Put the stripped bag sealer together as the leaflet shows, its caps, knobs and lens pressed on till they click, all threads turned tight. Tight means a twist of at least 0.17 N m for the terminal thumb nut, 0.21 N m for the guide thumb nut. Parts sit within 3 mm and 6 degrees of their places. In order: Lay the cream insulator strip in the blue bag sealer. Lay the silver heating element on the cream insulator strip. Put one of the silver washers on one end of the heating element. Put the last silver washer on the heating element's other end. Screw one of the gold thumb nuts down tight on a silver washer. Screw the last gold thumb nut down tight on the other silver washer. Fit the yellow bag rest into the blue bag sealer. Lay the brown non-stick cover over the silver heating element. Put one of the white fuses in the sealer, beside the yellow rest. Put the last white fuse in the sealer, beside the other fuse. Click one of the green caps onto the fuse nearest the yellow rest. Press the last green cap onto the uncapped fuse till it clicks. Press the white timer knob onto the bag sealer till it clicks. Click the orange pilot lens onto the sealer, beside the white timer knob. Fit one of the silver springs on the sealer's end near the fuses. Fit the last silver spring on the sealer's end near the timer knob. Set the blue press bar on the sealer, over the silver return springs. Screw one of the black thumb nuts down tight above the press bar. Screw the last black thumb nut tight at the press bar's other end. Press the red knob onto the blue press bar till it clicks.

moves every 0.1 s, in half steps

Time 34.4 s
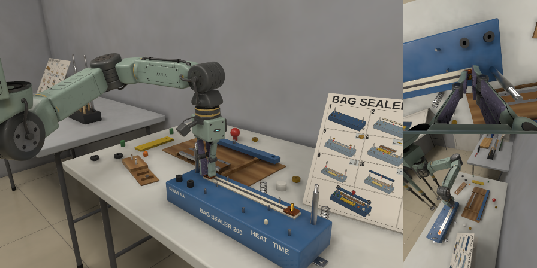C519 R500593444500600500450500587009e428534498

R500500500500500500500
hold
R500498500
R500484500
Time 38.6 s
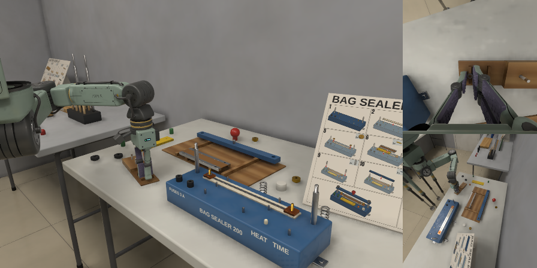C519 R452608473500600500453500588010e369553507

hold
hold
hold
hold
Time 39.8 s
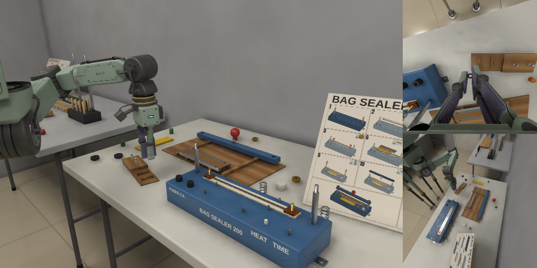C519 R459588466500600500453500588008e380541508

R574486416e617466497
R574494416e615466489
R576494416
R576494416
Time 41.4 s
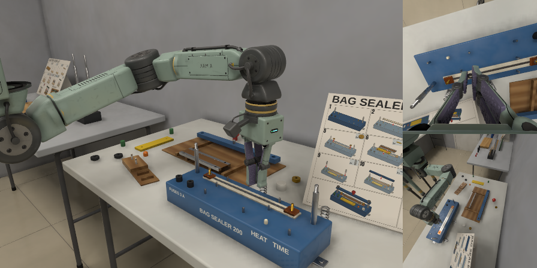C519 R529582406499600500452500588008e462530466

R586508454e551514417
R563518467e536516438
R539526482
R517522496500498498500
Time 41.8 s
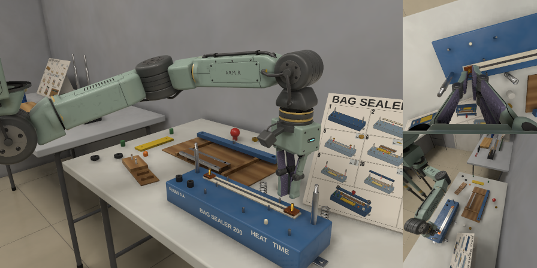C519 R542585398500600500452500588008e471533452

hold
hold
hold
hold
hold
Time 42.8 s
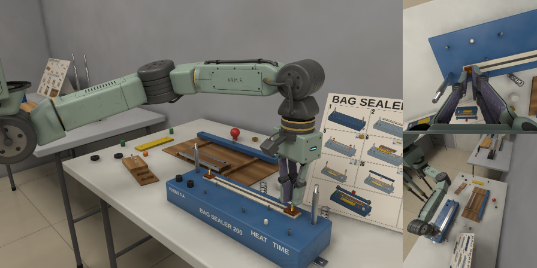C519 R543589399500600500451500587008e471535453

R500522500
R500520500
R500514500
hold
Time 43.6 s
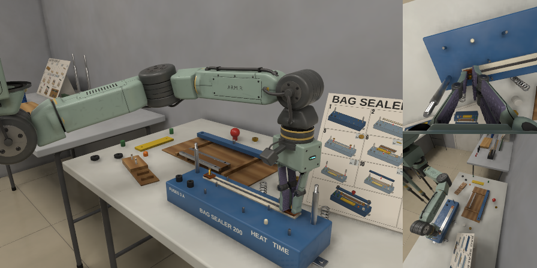C519 R543593399500600500451500587012e471538453

hold
R500498500
R500482500
R498462508500500500531e494476501
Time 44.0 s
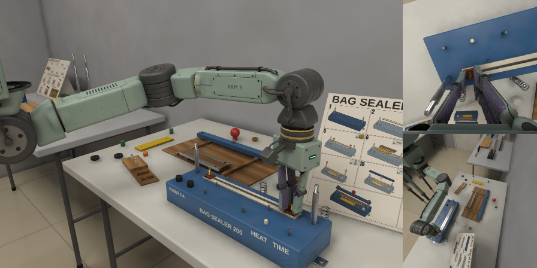C519 R543592399500600500451500587014e471537453

R495446534e484468517
R492446564e476470536
R488466590e467484556
R485490603e461496567
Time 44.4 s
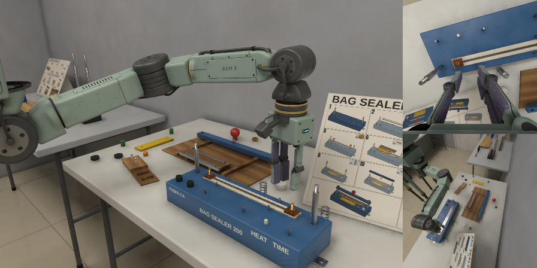C519 R542582410500600500451500587037e467531460

R482508609e458504569
R484512609500498500500e457506564
R484510607e458506558
R484510607e460506553
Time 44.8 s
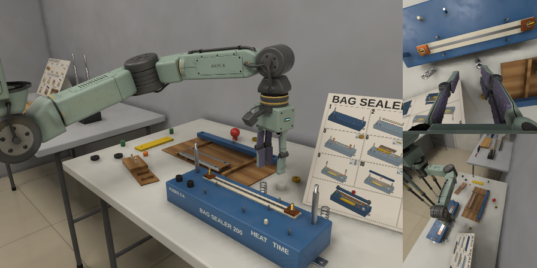C519 R538584432501600500450501587045e458533474

R482510609e461506549
R484512611500498502500e457508546
R484510609
R484510609
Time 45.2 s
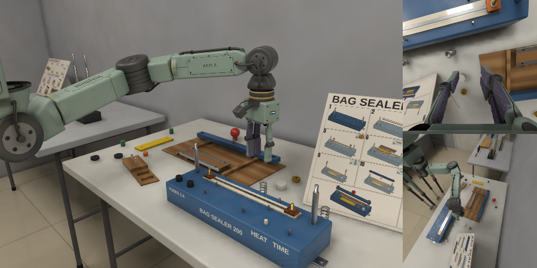C519 R535586455500600499450501586045e450534483

R482510611502498500500
R482510609e465504529
R484510609
R484510609
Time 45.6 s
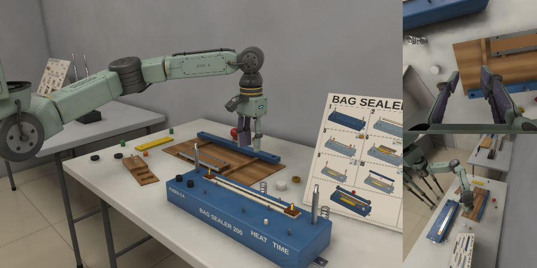C519 R532588477500600500449500586045e443536490

R484512609
R484510611500498500500e480508514
R484510607e486504509
R484510609
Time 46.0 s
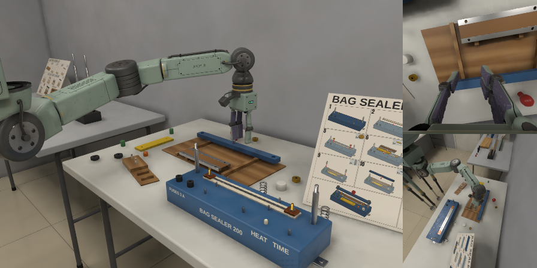C519 R529590497500600499448501586045e439538493

R485510605
R484510601502498500500
R488508581
R492506556
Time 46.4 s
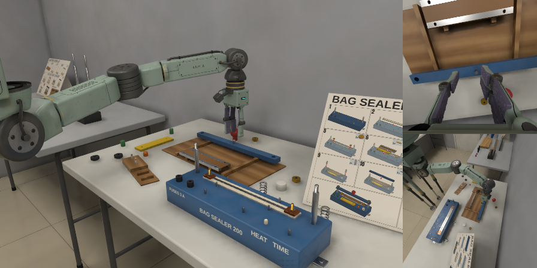C519 R525592520500600499447501585045e440541492

R498502528
R500500510502500498500
hold
hold
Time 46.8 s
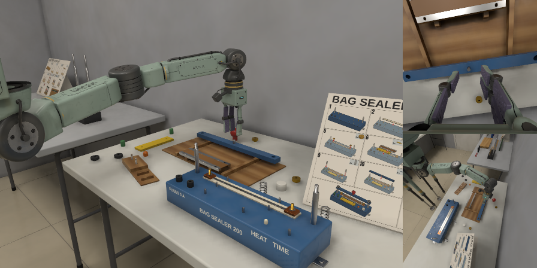C519 R525593524500600500447500585045e441542492

hold
B508501500
B523501500
B540502500
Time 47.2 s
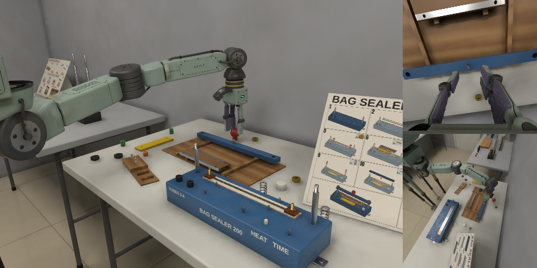C519 R527592526501600500447500585045e443541495

B552503500
B556504500
B555503500
B547503500
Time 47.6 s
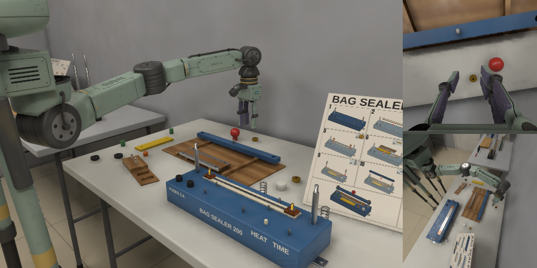C519 R542592543500600500447500585045e458541510

B533502500
B516501500
hold
hold
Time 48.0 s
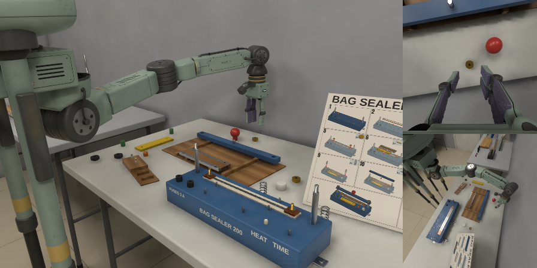C519 R549593549500600500447500585045e465541517

hold
hold
hold
hold
hold
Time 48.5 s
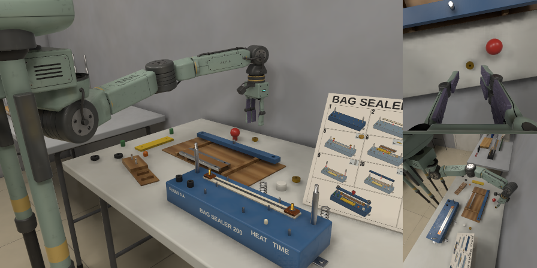C519 R549593549500600500447500585045e465541516

hold
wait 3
R500520500
R498544500
R498568500
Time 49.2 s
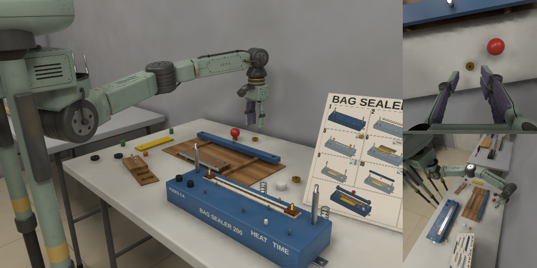C519 R549597549500600500447500585045e464544517

R498576500
R498564498
R498542500
R500518500
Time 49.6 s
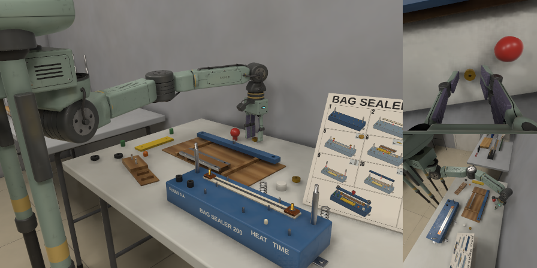C519 R548608549500600500447500585045e463550519

R500506500
hold
R500500500500500500471
hold
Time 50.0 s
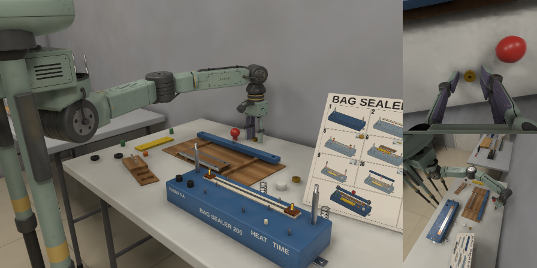C519 R548610549500600500447500585044e463551519

hold
hold
hold
hold
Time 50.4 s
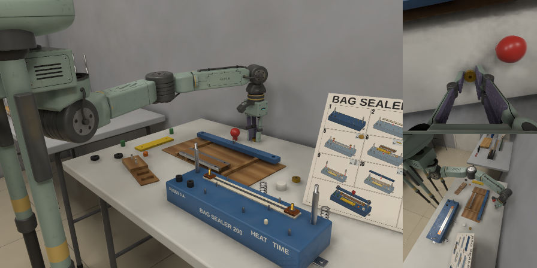C519 R548610549500600500447500585023e463551519

hold
hold
R500500500500500500492
hold
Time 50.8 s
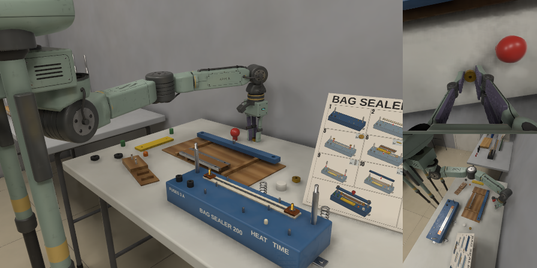C519 R548610549500600500447500585022e463551519

hold
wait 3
R497482493500498500500e495486503
R496464483500494500500e489474506
R488452454500486500500e474466515
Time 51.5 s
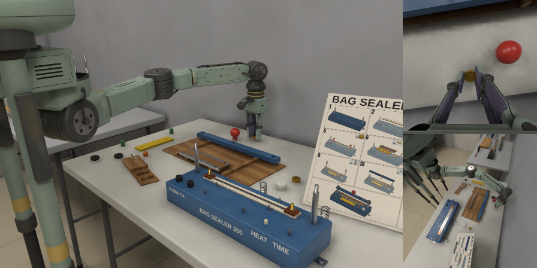C519 R548605546500600500445500583022e461548520

R482454424500476500500
R476460405500470500500
R475466400498468502500
R474470398498468502500e469480512
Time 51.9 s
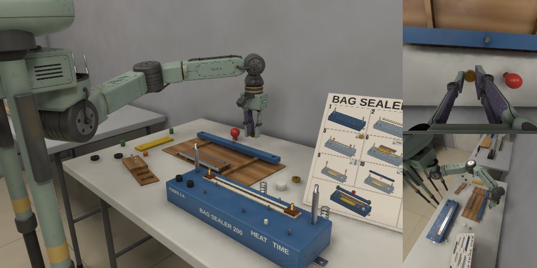C519 R543598530501600501431499572022e453543524

R474472398498468502500e476474507
R471472399498466502500e481474504
R470470395498466502500e485474501
R467470398498466500500e485476501
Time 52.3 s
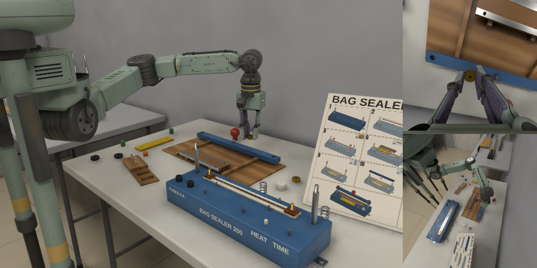C519 R536592506500600501414500552022e448538525

R463470398498466500500e488474499
R459470401498466502500e488472497
R456470404498468502500e493470494
R452470403498466502500e493466492
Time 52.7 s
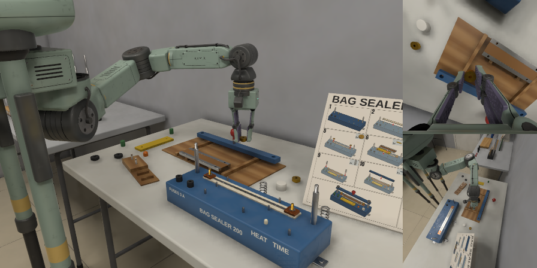C519 R528586487500600501405500531022e446532524

R451470405498466500500
R447468406498466500500
R445470408498466502500
R442470409498468502500e504480491
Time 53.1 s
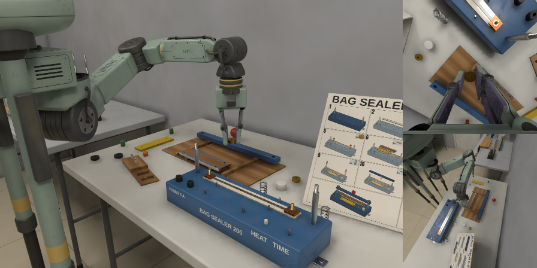C519 R516580468500600501400500507022e444525523

R444472412498468502500e512492492
R442474411498466502500
R443482414498468502500
R452508428500474500500
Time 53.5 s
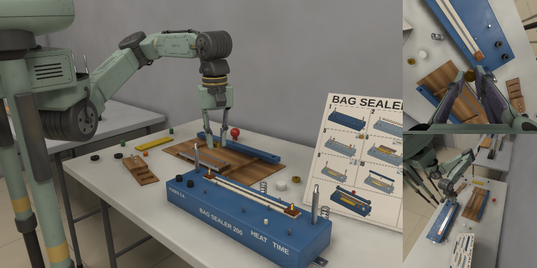C519 R506576452500600500401500487022e446520520

R467534448500480500500
R482546469
R493544486498496502500
R499526496
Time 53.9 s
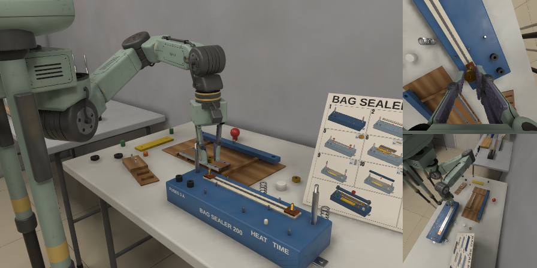C519 R501585445499600500403500478022e449520519

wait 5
R500500500
hold
hold
R498510500
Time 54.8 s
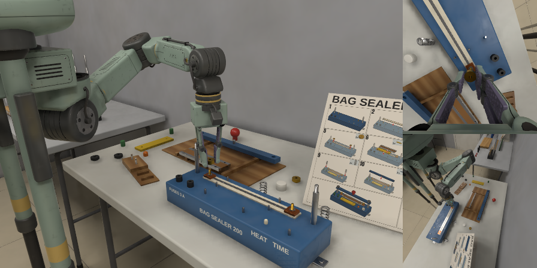C519 R501585445500600500403500478022e449521519

R498518500
R498520500
R498516498
R498514498
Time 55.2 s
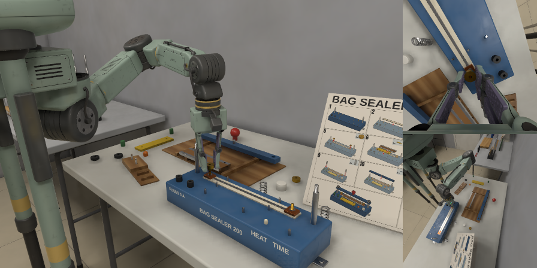C519 R500589445500600500403500478022e450522520

R500514500
R500514500
R500514500
hold
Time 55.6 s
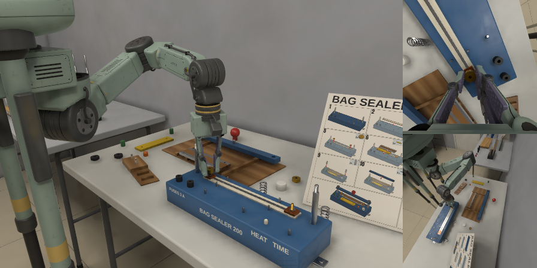C519 R500591445500600500403500478022e451524520

hold
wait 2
R498504500500508500500e498496500
R498504500500546500500e501512504
R498504500500588500500
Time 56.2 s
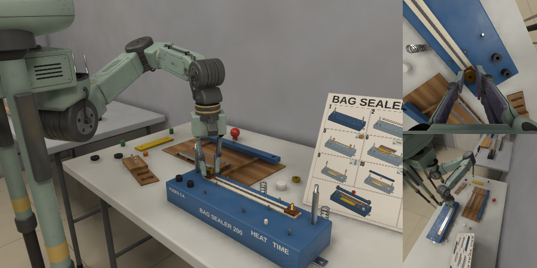C519 R500591445500600500400500499022e451524520

R498502500500612500500
R498502500500616500500e512544509
R498502500500620500500
R498502500500618500500
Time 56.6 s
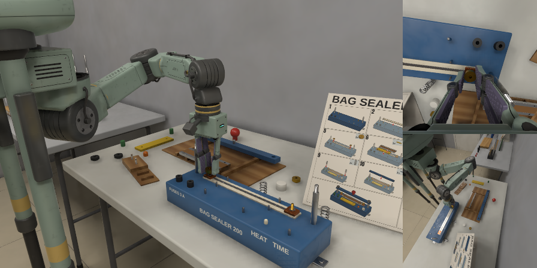C519 R501591444500600500430500571022e453533522

R498502502500620500500e509540504
R498502502500620500500
R498502502500620500500
R500502502500620500500e508538502
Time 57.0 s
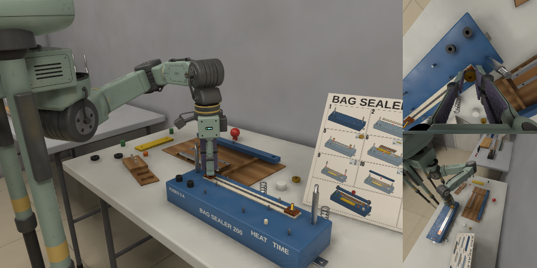C519 R500591444500600500507500600022e456542522

R500502502500616500500
R500502502500618500500e500500498
R500502502502620500500e498490502
R500502502502620500500
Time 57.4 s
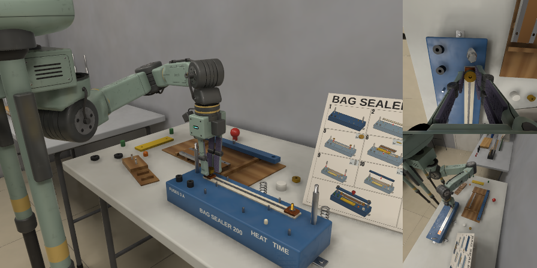C519 R500591444500600500578500563022e456544522

R500502502500618500500e498500502
R502502502500620500500e495494503
R502502502500618500500
R502502502500616500500e502504498
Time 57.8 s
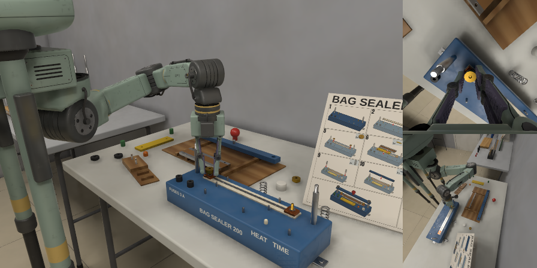C519 R500591444500600500599500483022e456545522

R502502502500616498500e498490498
R502502502500616498500e500500498
R502502500500618498500e500498498
R502502500500620500500e498492502
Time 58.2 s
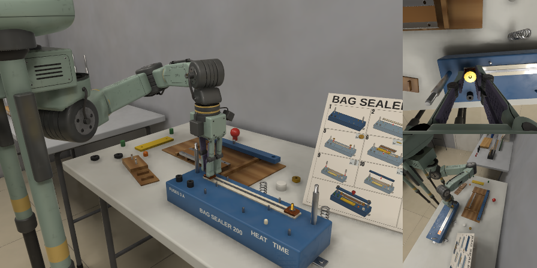C519 R500591445500600500555500416022e456544522

R502502500500616500500
R502502500500618500500e500504502
R500502500500618500500e495492503
R500502500500618500500
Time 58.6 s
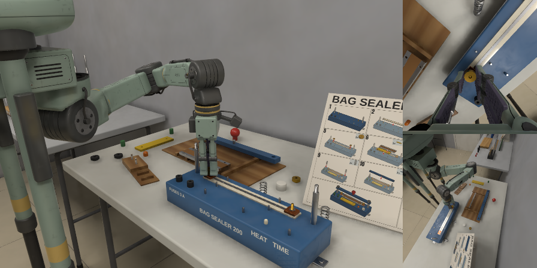C519 R500591445500600500475500403022e456544522

R500502500500618500500e506524499
R500502500500610500500
R500502500500574500500
hold
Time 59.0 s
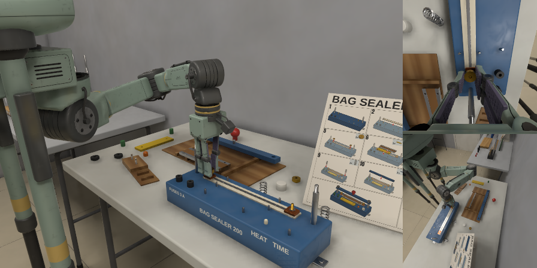C519 R500591445500600500424500435022e458549522

hold
hold
R500502500500500500510
R500502500500500500507
hold
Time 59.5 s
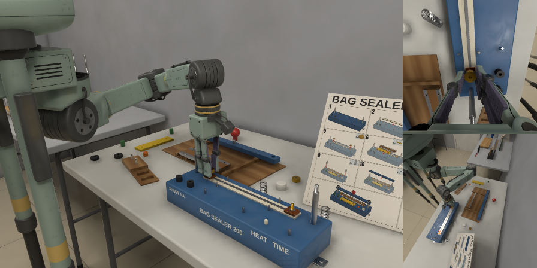C519 R500592445500600500422500437026e458549522

hold
R498498500500474500500e496486501
R500498500500430500500
R500500500500396500500e491470502
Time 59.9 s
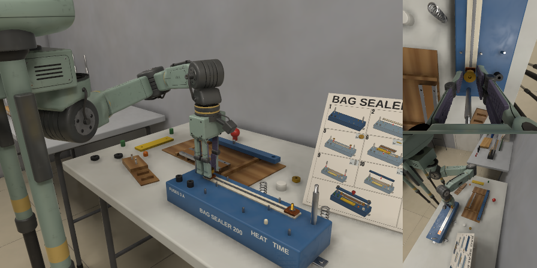C519 R500592445500600500437500422029e457547522

R500500500500384500500e489462502
R500500500500384500500
R500500500498384500500e488466499
R500500500498384500500
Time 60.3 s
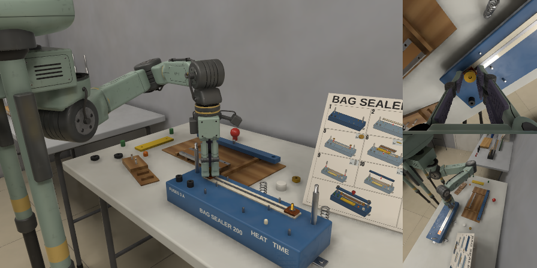C519 R500592445500600500515500401029e455540522

R500500500500382500500e488460497
R500500500500384500500
R500500500500384500500e489458493
R500500500500384500500
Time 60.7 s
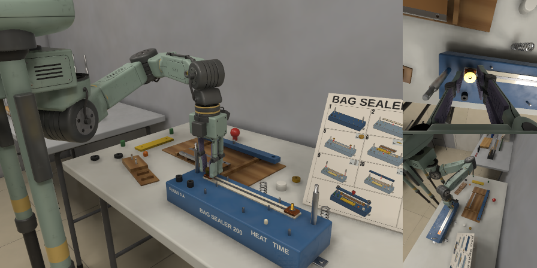C519 R500592445500600500584500445029e453532521

R500498500500386500500e488454491
R500500500500382500500e491470494
R500500500500382500500e496492501
R500500500500382500500
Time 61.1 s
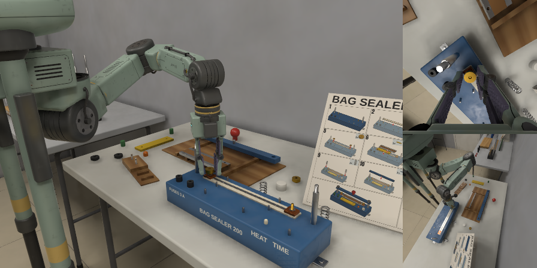C519 R500592445500600500597500524029e451526520

R500500500500382500500e500502502
R500500500500382500500
R500500500498384500500e500508502
R500498500500384500500e500502502
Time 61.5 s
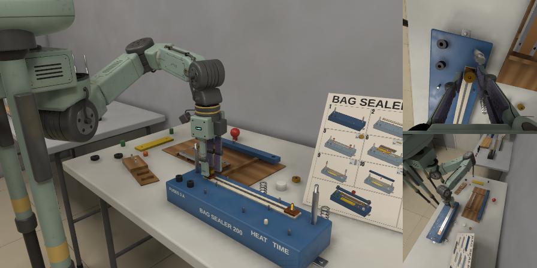C519 R500592445500600500548500588029e451525520

R500500500500382500500e500502500
R500500500500382500500e500498498
R500500500500382500500e500504502
R500500500500380500500e502508502
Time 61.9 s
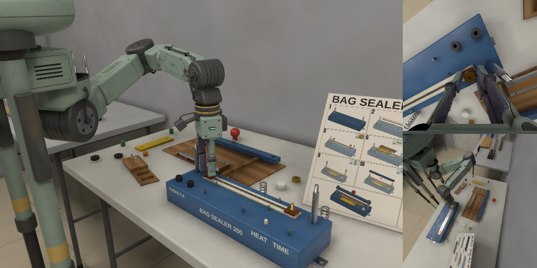C519 R500592445500600500467500594029e451526520

R500500500500384500500
R500500500500382500500e502504500
R500500500500382500500
R500502500500384500500
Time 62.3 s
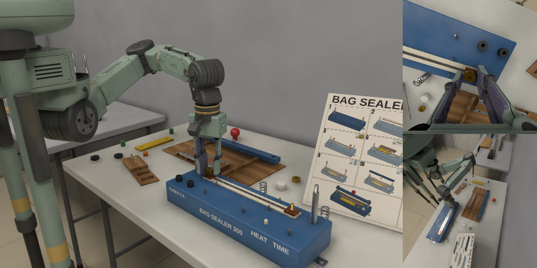C519 R500591445500600500412500548029e451526520

R500500502500384500500
R500498500500406500500
R500500500500454500500
hold
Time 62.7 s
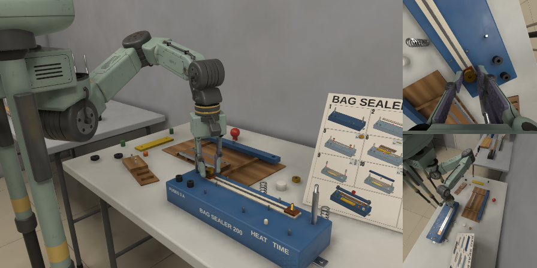C519 R500592445500600500402500478029e449520519

hold
R500500500500500500484
hold
hold
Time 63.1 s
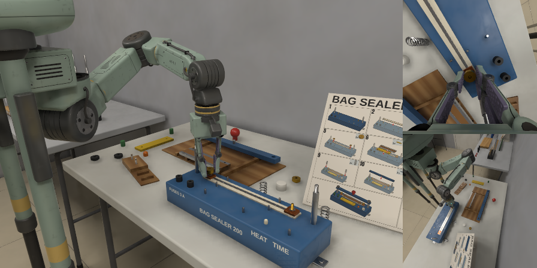C519 R500592445500600500403500478023e449520519

hold
hold
hold
hold
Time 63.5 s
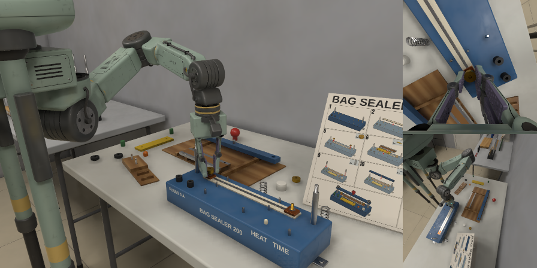C519 R500592445500600500402500478022e449520519

hold
R500498500500524500500
R500498500500568500500e507524508
R500498500500604500500
